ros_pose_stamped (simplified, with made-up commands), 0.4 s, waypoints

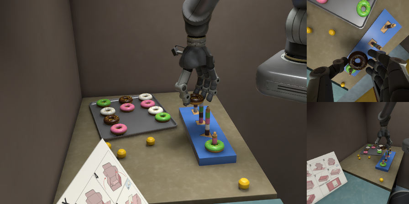R 342 205 169, 1 0 -100, -22 -98 0, 57, tips 0 -41 176, 30 36 177, 0 40 179, -30 37 178. Camera -207 1144 629, 56 -72 -40, -80 -60 -3
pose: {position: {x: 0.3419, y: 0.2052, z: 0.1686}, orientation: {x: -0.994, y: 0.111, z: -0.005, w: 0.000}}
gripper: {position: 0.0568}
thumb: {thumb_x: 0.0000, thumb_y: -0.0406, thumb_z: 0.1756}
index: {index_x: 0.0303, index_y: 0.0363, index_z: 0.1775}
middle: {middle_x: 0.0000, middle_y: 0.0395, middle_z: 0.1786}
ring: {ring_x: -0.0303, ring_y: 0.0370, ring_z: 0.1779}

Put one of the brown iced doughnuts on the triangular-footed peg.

pose: {position: {x: 0.2980, y: 0.1943, z: 0.1733}, orientation: {x: -0.993, y: 0.115, z: -0.003, w: -0.004}}
gripper: {position: 0.0414}
thumb: {thumb_x: 0.0000, thumb_y: -0.0376, thumb_z: 0.1757}
index: {index_x: 0.0303, index_y: 0.0351, index_z: 0.1775}
middle: {middle_x: 0.0000, middle_y: 0.0362, middle_z: 0.1782}
ring: {ring_x: -0.0303, ring_y: 0.0365, ring_z: 0.1779}
